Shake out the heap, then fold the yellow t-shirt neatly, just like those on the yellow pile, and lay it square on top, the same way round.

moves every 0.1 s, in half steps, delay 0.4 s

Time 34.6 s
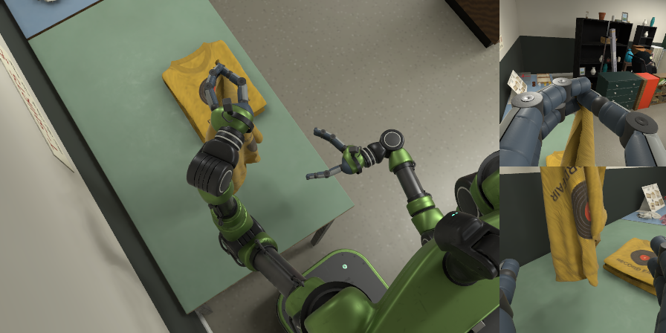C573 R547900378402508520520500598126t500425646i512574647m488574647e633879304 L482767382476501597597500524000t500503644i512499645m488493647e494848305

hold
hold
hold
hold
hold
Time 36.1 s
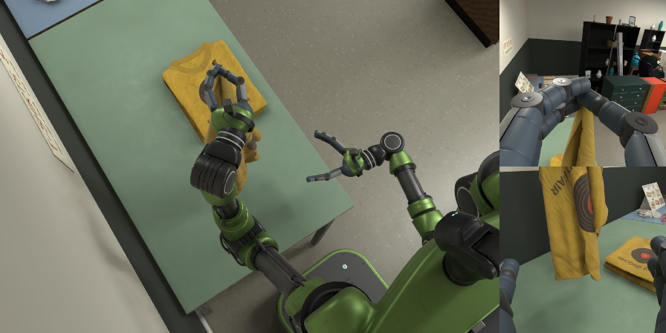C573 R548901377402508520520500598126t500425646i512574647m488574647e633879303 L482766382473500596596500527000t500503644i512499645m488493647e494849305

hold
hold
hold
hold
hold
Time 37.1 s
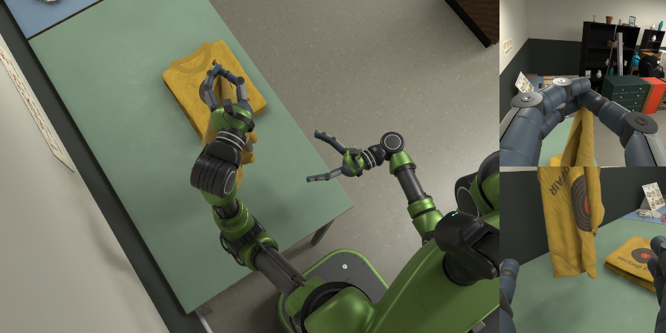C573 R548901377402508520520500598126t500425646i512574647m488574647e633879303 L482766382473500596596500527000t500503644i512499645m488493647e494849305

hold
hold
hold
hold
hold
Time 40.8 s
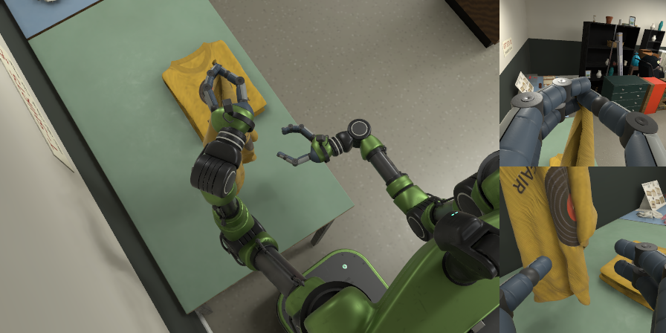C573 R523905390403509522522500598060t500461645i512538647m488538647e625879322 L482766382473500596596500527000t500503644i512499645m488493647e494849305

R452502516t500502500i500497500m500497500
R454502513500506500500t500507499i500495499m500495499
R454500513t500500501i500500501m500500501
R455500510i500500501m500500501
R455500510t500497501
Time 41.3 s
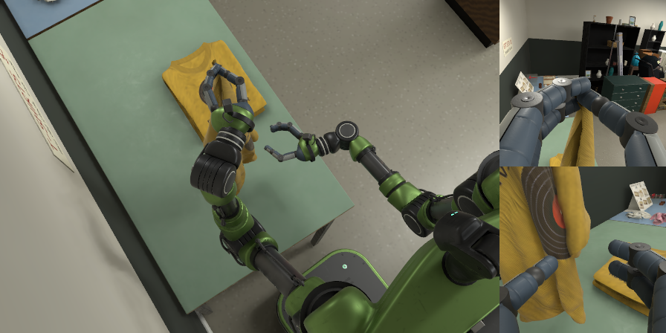C573 R514906394405509531531500595048t500468645i512532646m488532646e622879325 L482766382473500596596500527000t500503644i512499645m488493647e495849305

R455500510
R455498510
R457500510
R469498507
hold
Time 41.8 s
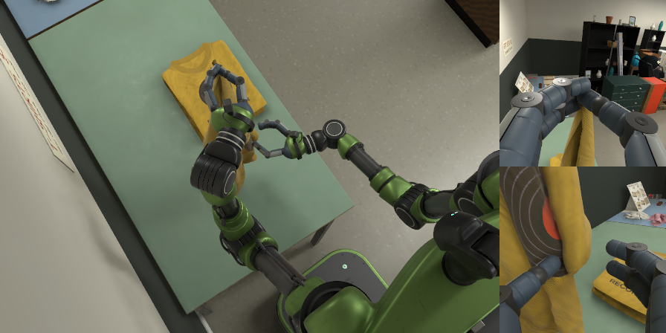C573 R504907397406509532533500595046t500468646i512531647m488531647e616878331 L482766382473500596596500527000t500503644i512499645m488493647e495849305

hold
hold
hold
hold
hold
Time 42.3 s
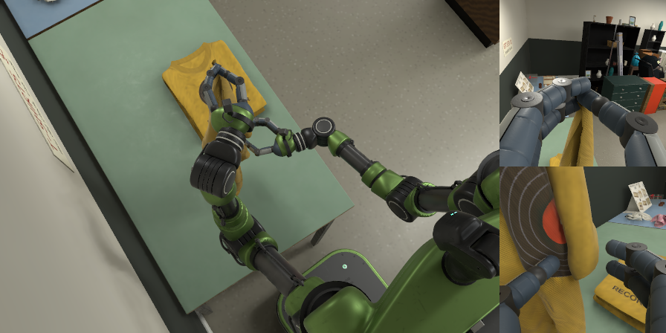C573 R497907399406509532532500595046t500468646i512531647m488531647e611876336 L481766382473500596596500527000t500503644i512499645m488493647e494849305

hold
hold
hold
hold
hold
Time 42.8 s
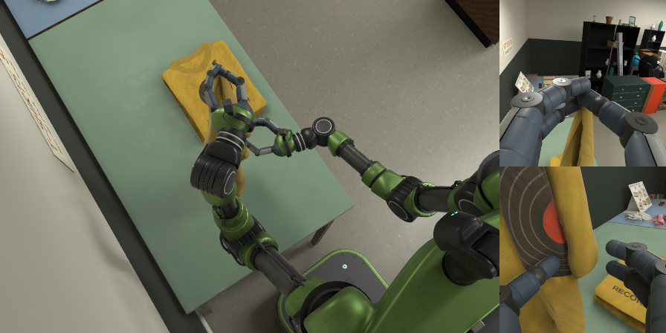C573 R497907399406509532532500595046t500468646i512531647m488531647e611876336 L482766382473500596596500527000t500503644i512499645m488493647e495849305

hold
hold
hold
hold
hold
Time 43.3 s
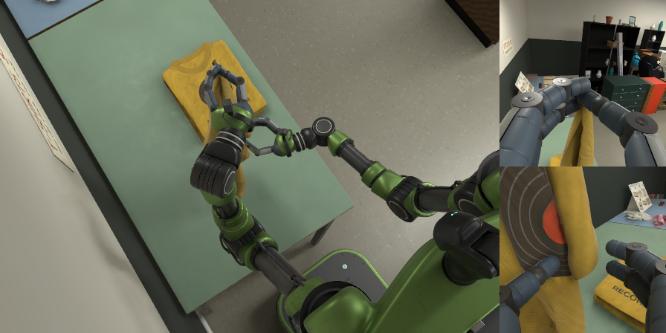C573 R497907399406509532532500595046t500468646i512531647m488531647e611876336 L482766382473500596596500527000t500503644i512499645m488493647e495849305

hold
hold
hold
hold
hold
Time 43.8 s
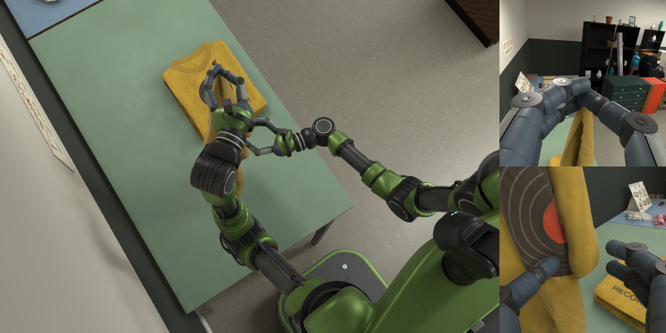C573 R497907399406509532532500595046t500468646i512531647m488531647e611876336 L482766382473500596596500527000t500503644i512499645m488493647e495849305

hold
R498492501
R495484504
R491478505
R491478505
hold
R498490501
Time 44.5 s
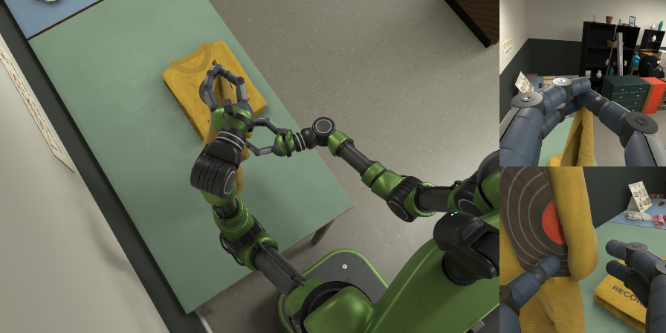C573 R497906399406509532532500595046t500468646i512531647m488531647e610876336 L482766382473500596596500527000t500503644i512499645m488493647e495849305

hold
hold
hold
hold
Rt500505500i500494500m500494500
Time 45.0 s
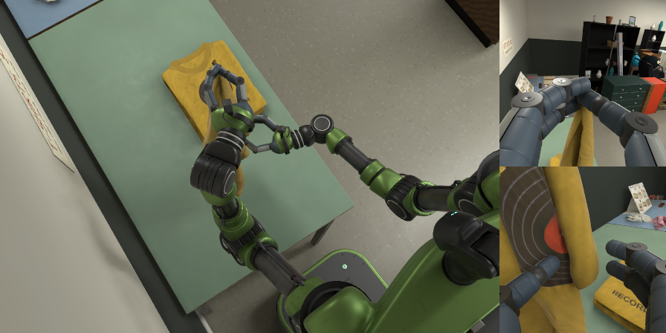C573 R495903400406509532532500595046t500468646i512531647m488531647e610875336 L482766382473500596596500527000t500503644i512499645m488493647e494849305

hold
Rt500506500i500494500m500494500
Rt500506500i500494500m500494500
Rt500506500i500494500m500494500
Rt500506500i500494500m500494500
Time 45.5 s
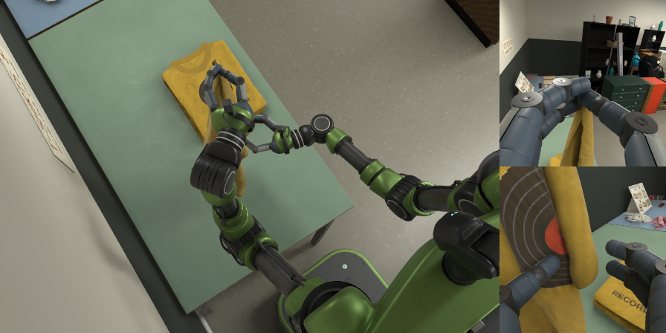C573 R495903400406509532532500595044t500469646i512530647m488530647e610875337 L482766382473500596596500527000t500503644i512499645m488493647e495849305

Rt500506500i500494500m500494500
Rt500506500i500494500m500494500
Rt500506500i500494500m500494500
Rt500506500i500494500m500494500
Rt500506500i500494500m500494500
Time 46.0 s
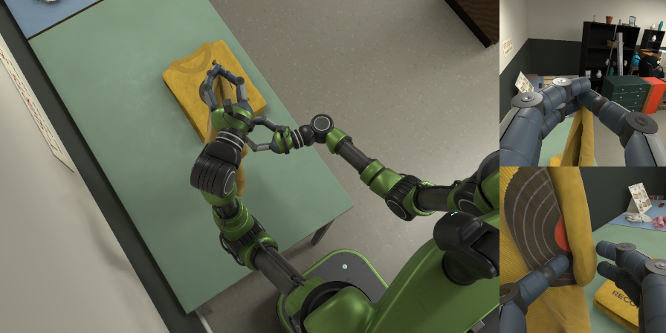C573 R495903400406509532532500595026t500478646i512521647m488521647e610875337 L482766382473500596596500527000t500503644i512499645m488493647e495849305

Rt500506499i500494499m500494499
Rt500506499i500493499m500493499
Rt500505500i500494500m500494500
Rt500505500i500494500m500494500
Rt500500499i500493499m500493499
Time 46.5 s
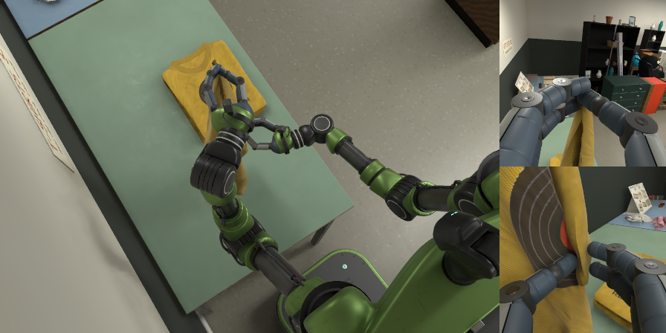C573 R495903400406509532532500595009t500487646i512512647m488512647e610875337 L482766382473500596596500527000t500503644i512499645m488493647e495849305

Ri500491499m500491499
Rt500512495i500490495m500490495
Rt500522490i500485492m500486492
Rt500529485i500481488m500481488
Rm500480489
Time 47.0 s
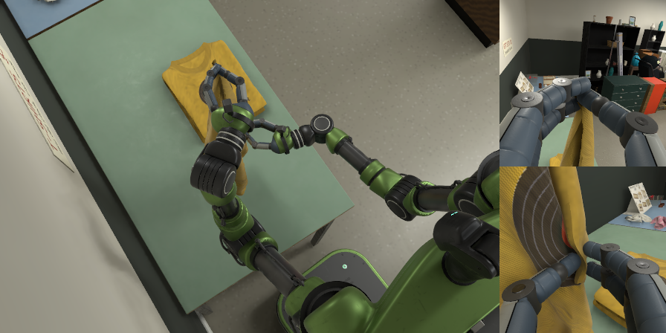C573 R495903400406509532532500595002t500489647i512508648m488508648e610875337 L482766382473500596596500527000t500503644i512499645m488493647e495849305

Rt500526486
hold
hold
hold
hold
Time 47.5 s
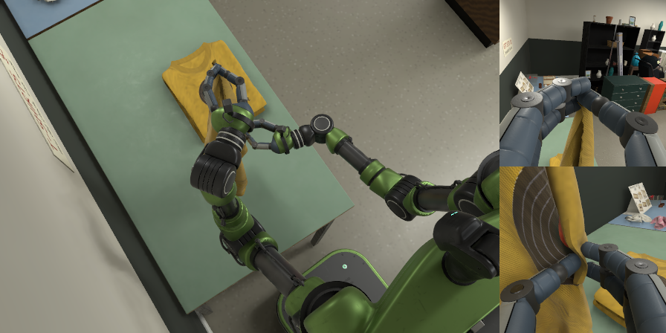C573 R495903400406509532532500595000t500490646i512507647m488507648e610875337 L482766382473500596596500527000t500503644i512499645m488493647e495849305

hold
R520476508 L495502491
R539452518 L486504484
R553434523 L479506478
R560428524 L478508474498500501500
R560428524 L475508473497500499500
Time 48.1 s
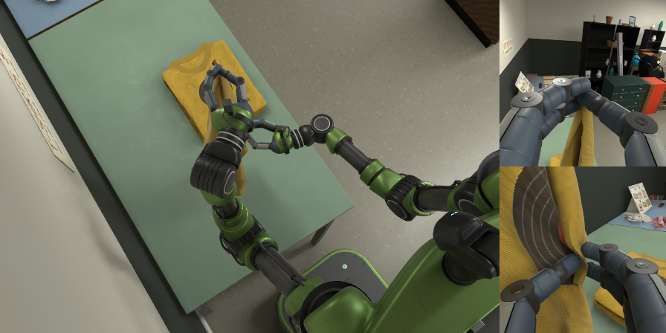C573 R495903400406509532532500595000t500490646i512507647m488507648e610875337 L482766382473500596596500527000t500503644i512499645m488493647e495849305

R561426526 L475508473
R561428526 L473508474497500499500
R561426526 L474508476
R561428526 L474508476
R561428526 L476508475498500501500
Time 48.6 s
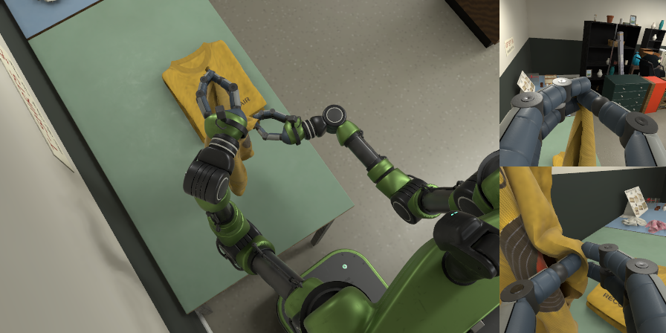C573 R504892405406509532532500595000t500490646i512507647m488507648e615877334 L477767378473501596596500527000t500503644i512499645m488493647e492849302

R561428526 L476508475
R560426524 L475512473497500499500
R556422524500504500500 L469532469496500500500
R553418521499506498500 L466556466495500498500
R547416519499508498500 L462574461495500498500
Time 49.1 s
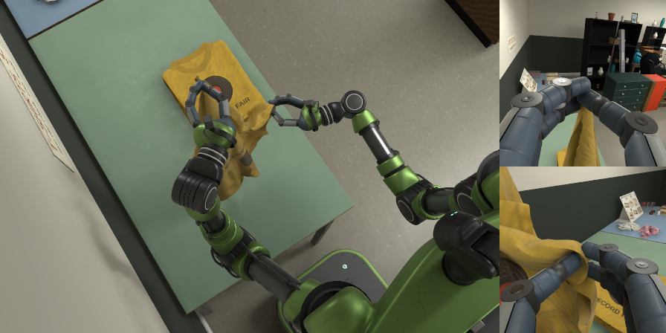C573 R516878410406509532532500595000t500490646i512507647m488507648e618877334 L472770373473502596596500527000t500503644i512499645m488493647e489850297

R547414517499508498500 L461582459493500498500
R546414515499508496500 L461584457493500498500
R547414517499510496500 L459586460493500498500
R547414517499510496500 L459586460493500498500t500480488
R547414517499510496500 L459586460493500498500
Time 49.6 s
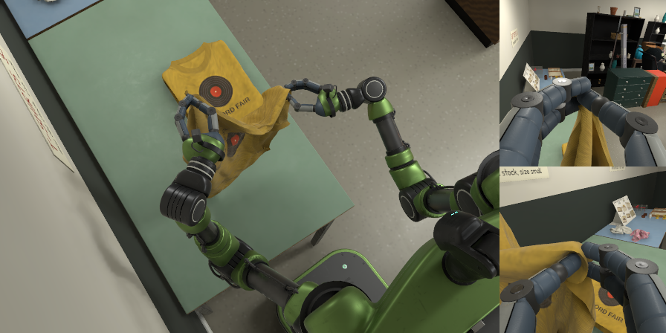C573 R527862415407510535535500594000t500490646i512507647m488507648e620877336 L465778368473505596596500527000t500503644i512499645m488493647e488855290

R549414516499508496500 L459586460493500498500
R549414516499508498500 L461586459493500498500
R549414516499508498500 L459586460493498498500
R547414517499510498500 L461586459493500498500
R547414517499510496500 L459586460492500496500
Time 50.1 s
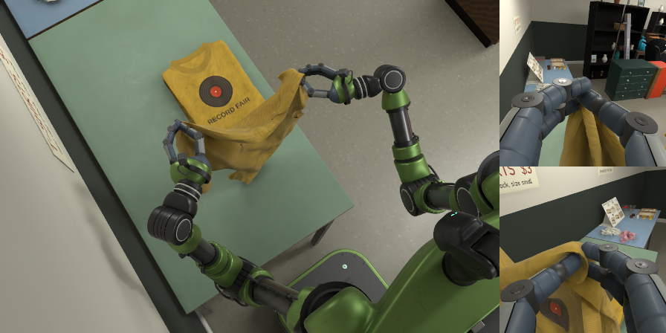C573 R537845419409513540541500591000t500490646i512507647m488507648e620876340 L456795360474510596596500527000t500503644i512499645m488493647e493863278

R544418516499508496500 L462582461492500496500
R534440511499506498500 L474558471
L487532483
L497510493498498501500
hold
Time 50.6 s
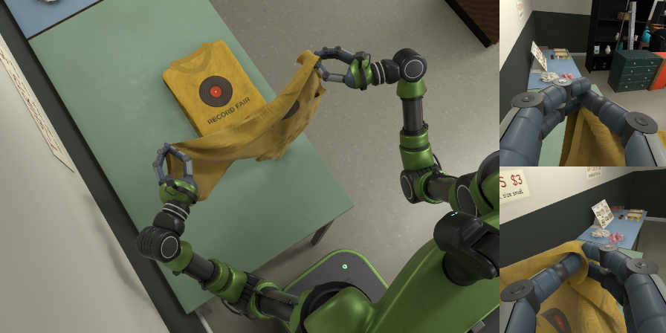C573 R546828423412516546546500589000t500490646i512507647m488507648e620873348 L448813352474515595596500527000t500503644i512499645m488493647e498868269

L501498497
hold
hold
hold
hold
